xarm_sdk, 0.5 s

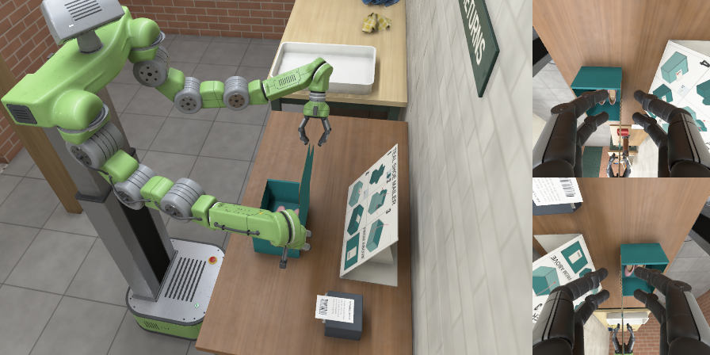R 639 -227 268, 0 47 -88, -100 -1 0, 36, tips 18 -26 147, 18 26 147, -18 26 147, -18 -26 147. L 636 235 251, 0 -47 -88, 100 1 0, 34, tips 19 25 147, 18 -26 147, -18 -26 146, -18 25 147. Base. Camera 779 -924 1305, -19 66 -73, 97 22 -6
right.set_servo_cartesian([638.8, -226.7, 267.8, 179.9, 28.0, -89.7])
right.set_gripper_position(242)
right.move_thumb(18.4, -25.8, 146.6)
right.move_index(18.4, 26.2, 146.9)
right.move_middle(-18.4, 26.1, 146.9)
right.move_ring(-18.4, -26.2, 146.9)
left.set_servo_cartesian([636.0, 234.8, 250.9, -179.8, 28.0, 90.6])
left.set_gripper_position(232)
left.move_thumb(18.8, 24.7, 146.7)
left.move_index(18.4, -25.7, 146.5)
left.move_middle(-18.4, -26.0, 146.5)
left.move_ring(-18.4, 25.2, 146.9)
base.move(0.0, 0.0, 0.0)

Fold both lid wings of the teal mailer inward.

right.set_servo_cartesian([640.2, -200.4, 214.7, 180.2, 28.1, -89.7])
right.set_gripper_position(66)
right.move_thumb(18.4, -10.8, 143.9)
right.move_index(18.4, 7.6, 142.4)
right.move_middle(-18.4, 7.6, 142.4)
right.move_ring(-18.4, -7.6, 142.4)
left.set_servo_cartesian([636.1, 213.9, 213.2, -180.0, 28.0, 90.6])
left.set_gripper_position(84)
left.move_thumb(18.9, 12.6, 144.5)
left.move_index(18.4, -8.9, 143.4)
left.move_middle(-18.4, -9.8, 143.3)
left.move_ring(-18.4, 8.2, 143.4)
